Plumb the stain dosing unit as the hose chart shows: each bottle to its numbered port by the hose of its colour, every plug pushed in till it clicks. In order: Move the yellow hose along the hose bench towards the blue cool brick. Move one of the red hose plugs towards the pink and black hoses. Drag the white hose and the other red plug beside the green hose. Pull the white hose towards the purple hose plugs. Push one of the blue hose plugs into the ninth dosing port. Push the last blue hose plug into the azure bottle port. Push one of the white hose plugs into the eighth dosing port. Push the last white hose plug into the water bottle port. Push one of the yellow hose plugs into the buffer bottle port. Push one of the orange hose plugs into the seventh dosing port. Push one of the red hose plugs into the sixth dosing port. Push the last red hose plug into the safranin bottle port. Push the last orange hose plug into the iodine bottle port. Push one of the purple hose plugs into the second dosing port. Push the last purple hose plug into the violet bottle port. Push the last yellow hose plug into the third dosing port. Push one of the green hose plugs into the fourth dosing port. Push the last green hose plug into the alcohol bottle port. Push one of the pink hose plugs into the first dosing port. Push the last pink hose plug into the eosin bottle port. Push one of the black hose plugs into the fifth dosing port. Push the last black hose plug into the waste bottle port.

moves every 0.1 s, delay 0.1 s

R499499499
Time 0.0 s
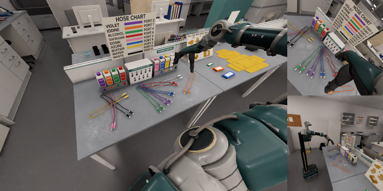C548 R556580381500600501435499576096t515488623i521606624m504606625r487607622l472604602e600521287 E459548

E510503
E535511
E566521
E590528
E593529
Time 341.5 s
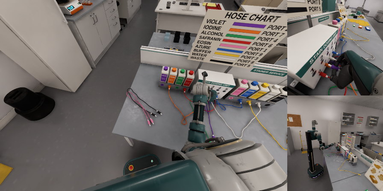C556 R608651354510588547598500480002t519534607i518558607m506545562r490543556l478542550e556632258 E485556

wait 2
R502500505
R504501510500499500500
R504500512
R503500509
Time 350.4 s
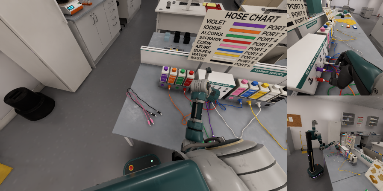C556 R607640346521585549591500460013t518527607i517566608m507543574r490540566l479539559e554633258 E485556

R494496478e513499478
hold
hold
hold
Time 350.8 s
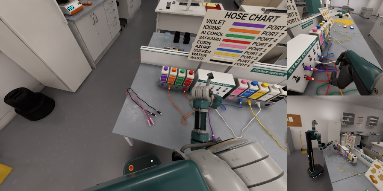C556 R604638336521585548591500460012t518527606i517566608m507543574r490540566l479539559e558633248 E485556

R499499499500500499500
hold
hold
hold
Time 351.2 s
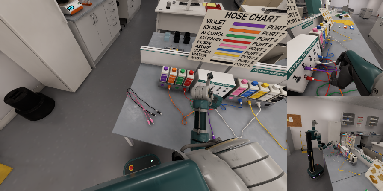C556 R604638336522585548591499460012t518527606i517566608m507543574r490540566l479539559e558633248 E485556

R501503493500489500500
R502505488499478501500
R504506483499471501500e526488447
R504505484500468500500e530482445
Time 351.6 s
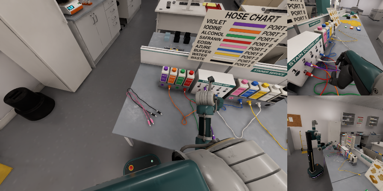C556 R604640333511586551598500478012t518527606i517566608m507543574r490540566l479539559e561632240 E485556

R503506485500467500500e532476446
R502505486500468500500e534471450
R503505487500468500500
R503505487500468500500
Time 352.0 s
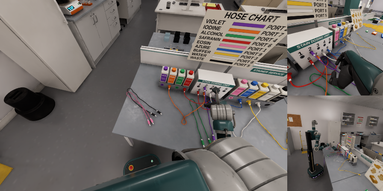C556 R605643328489586550597500522012t518527606i517566608m507543574r490540566l479539559e573624220 E485556

R503505488499468500500
R503505488499467500500
R503506488499467500500e545444485
R503506488500468500500e535454494
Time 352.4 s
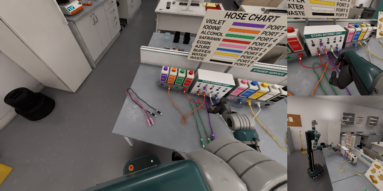C556 R605645323468587538577501563012t518527606i517566608m507543574r490540566l479539559e590605207 E485556

R503506489500468500500e524470502
R504505490500468499500e512490508
R503505491500468499500e501510514
R501505491500468499500e498518518
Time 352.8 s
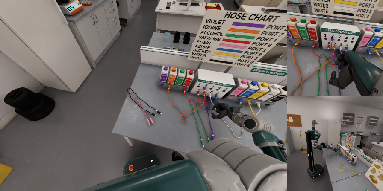C556 R606647318455587520542501591012t518527606i517566608m507543574r490540566l479539559e600593206 E485556

R500505490500467500500e504512522
R501505490500467499500
R502505490500467499500
R501505490500468499500
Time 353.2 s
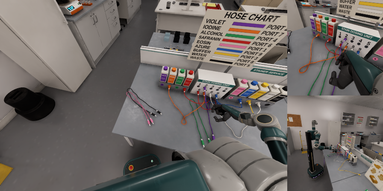C556 R607649313451587499498500600012t518527606i517566608m507543574r490540566l479539559e601597213 E485556

R500505490500468499500
R500505490500468499500
R501505490499468499500
R501505489500468499500
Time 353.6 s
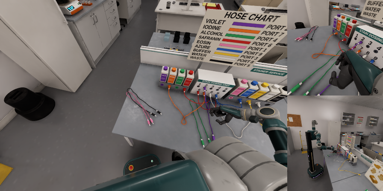C556 R607652308457588478455500589012t518527606i517566608m507543574r490540566l479539559e606595224 E485556

R501505489500467499500
R500506488500467499500e513484532
R500506489500468499500e512482531
R501506487500468499500
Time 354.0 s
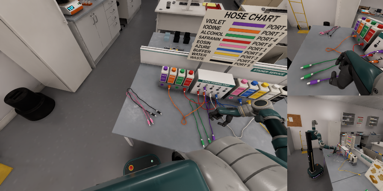C556 R609654303473588462420501560012t518527606i517566608m507543574r490540566l479539559e611591236 E485556

R501505487501468499500
R500506486501470499500
R500511488501475499500
R500514490500482500500
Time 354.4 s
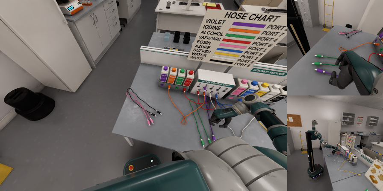C556 R610657297492589455402501521012t518527606i517566608m507543574r490540566l479539559e614587245 E485556

R500510495500490500500
hold
hold
hold
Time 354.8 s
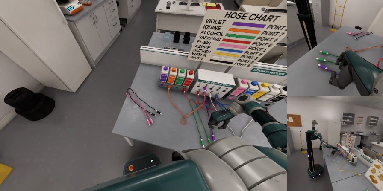C556 R611661296498589455400502508012t518527606i517566608m507543574r490540566l479539559e613587248 E485556

hold
R496506486500502500500
R493513475500503500500
R493517470500503500500
R494517476501503500500
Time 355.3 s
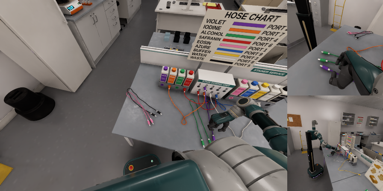C556 R609663291497589454401502510012t518527606i517566608m507543574r490540566l479539559e613588244 E485556

R496516485
R497516492500501500500
R499514498
R499512499
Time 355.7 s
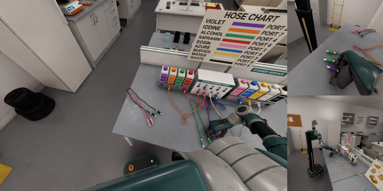C556 R608670285495589455401501513012t518527606i517566608m507543574r490540566l479539559e611591239 E485556

R499507500
hold
hold
hold
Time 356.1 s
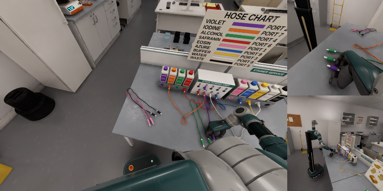C556 R608673285495589455401501513012t518527606i518566607m507543574r490540566l479539559e611592240 E485556

hold
R499503499t499504500i500496501
hold
hold
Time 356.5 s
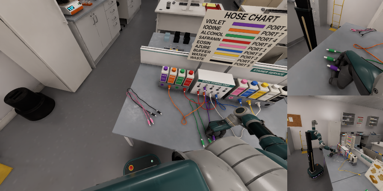C556 R608672285495589455401501513011t518528606i518565607m507543574r490540566l479539559e611592240 E485556

Rt499503500i500496500
Ri500496500
Rt500502501i500496501
Rt500502501i500496501
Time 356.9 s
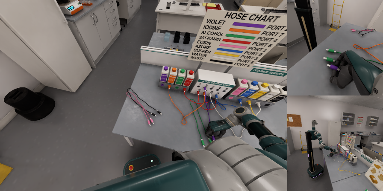C556 R608672285495589455401501513006t518532606i518562607m507543574r490540566l479539559e611592240 E485556

R501502498t500503501i500496501
R501498498i500495500e503495501
R501493498t500501499i500497499
R500485499t501508495i502491495m500500498r500500498l500500498
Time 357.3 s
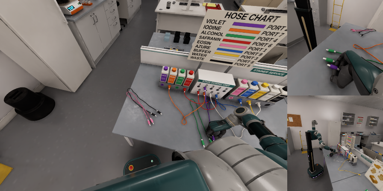C556 R608672285495589455401501513003t518534607i518560609m507543574r490540566l479539559e612592240 E485556

R498477499t501515491i503486491m500500497r500500497
R498471499t501510495i502490495m500500497l501500497
R499471499t501507497i501493497m500500497r500500497
R499481500m500500497r500500497l501501498
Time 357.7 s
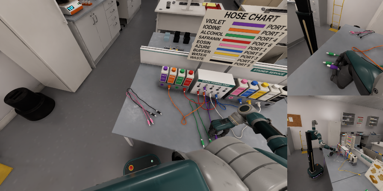C556 R608664284495589455401502513001t518535606i519558607m507543571r490540563l479539557e613587237 E485556

Ri501493496m500500497l500500498
R499499499m500500497r500500497l500500498
hold
Rm500500497r500501497l500501498
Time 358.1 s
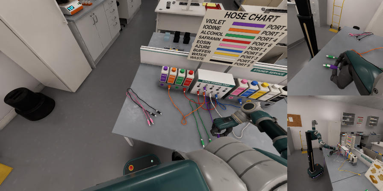C556 R608659284495589455401501513001t518535606i519558608m507543567r490540560l479540555e614585235 E485556

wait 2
Rm500501498r500501498l500501498
hold
R499500501
Rt500507497m500501499r499502499
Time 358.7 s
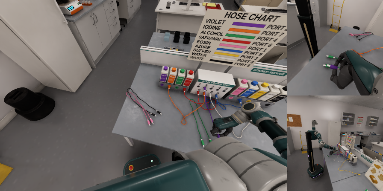C556 R608659284495589455401501513001t518535606i519558608m507544563r490542556l478541551e614585235 E485556

hold
hold
hold
R488493511500511500500
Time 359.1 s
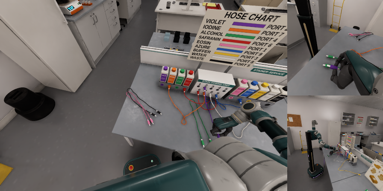C556 R608659285495589455401501513002t517535606i519558608m507545562r490543556l478542551e614585236 E485556

R477488522500522500500
R471486529500529500500
R471488528500531500500t501507496i501492496e493509486
R472491526500532500500t501509495i501490495e492509483
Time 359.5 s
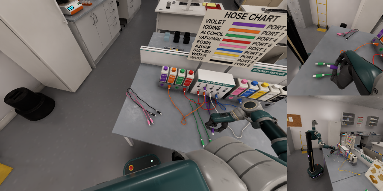C556 R599655294482589458409502542002t517535606i519558608m507545562r490543556l478542551e612587233 E485556

R473494523500532500500t502511494i502489493e490511480
R474497522501532500500t502513493i503488492e488513478
R475498522501532501500t502514492i503486491
R475499521501532501500t502516491i500485491
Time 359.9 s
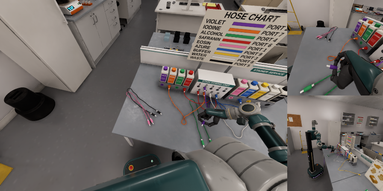C556 R588653304466589470436502577001t517535606i525557607m507545562r490543556l478542551e609591225 E485556

R475500520501532500500
R475500520500532500500
R475500520500532500500
R475500520501532500500
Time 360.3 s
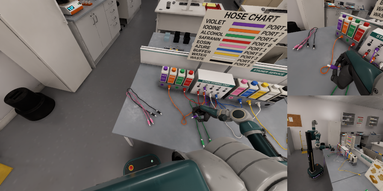C556 R578653313456589487476502597001t517535606i518558607m507545562r490543556l478542551e603596217 E485556

R474500520501532500500
R473499520501532501500e469532492
R473499521501532501500e452547496
R474499521501532500500
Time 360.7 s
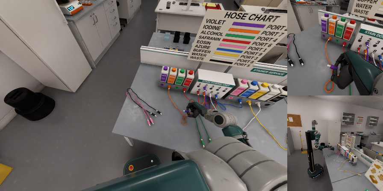C556 R568653322454588508520501598001t517535606i518558607m507545562r490543556l478542551e596603212 E485556

R474500521500532499500
R474500521500532500500e429546516
R474500521500532500500e441534522
R474501521500532499500e455524527
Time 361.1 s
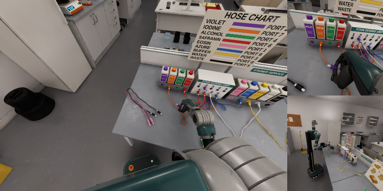C556 R559653331462588528560501580001t517535606i518558607m507545562r490543556l478542551e569624215 E485556

R474501521500532499500e464519532
R474501521500532500500e469517539
R474502523499532500500e474514546
R473503525499532500500e477510554
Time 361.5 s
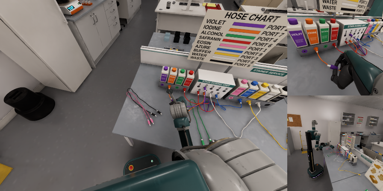C556 R549653341478588542589501545001t517535606i518558607m507545562r490543556l478542551e552632227 E485556

R473505528499532499500e479506560
R473508532500532499500e479501568
R474511538500531499500e471495570
R476514543500529500500e460489568
